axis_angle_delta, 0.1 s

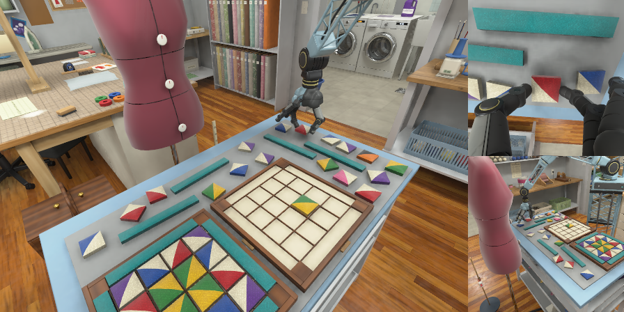R 444 -704 55, 0 0 -100, 85 -53 0, 52, tips 0 -40 176, 30 117 163, 0 36 178, -30 114 165. Base. Camera 499 240 563, 22 -78 -58, -97 -24 -5

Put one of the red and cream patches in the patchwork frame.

position: 0.5 2.6 1.7; rotation: 0.01 0.01 -1.00 5.3; gripper: 3.7; thumb: 0.0 0.3 0.0; index: 0.0 -0.6 0.4; middle: 0.0 -0.5 -0.1; ring: 0.0 -0.4 0.2
base: 0.0 0.0 0.0
